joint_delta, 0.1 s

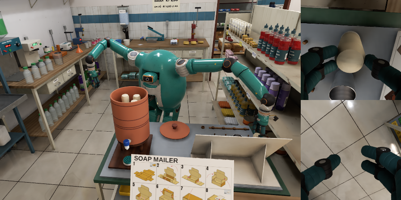R joints 78 116 -79 119 104 -74 -69, 308 -474 980, 0 0 -100, 2 100 0, 28, tips 0 -23 145, 12 22 146, -12 22 147. L joints 77 111 -132 54 -29 60 -36, 141 804 902, 1 -1 -100, 87 50 0, 35, tips 0 26 145, 12 -26 146, -12 -26 147. Torso joints 479. Base. Camera 1266 884 1666, -70 -54 -47, -60 80 -4

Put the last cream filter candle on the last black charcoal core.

R500500500500500500500501t500500500i500500500m500500500 L509512516501474514511485t500486496i500510498m500512497
